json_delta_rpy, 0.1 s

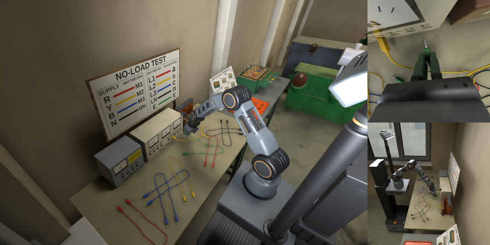R 588 -130 64, 37 0 -93, -1 -100 0, 11. Base. Camera 67 616 872, 47 -63 -62, -79 -61 2

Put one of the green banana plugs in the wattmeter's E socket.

{"arm": {"position": {"x": 1.0, "y": 0.3, "z": -0.9}, "grip": 0.00}}
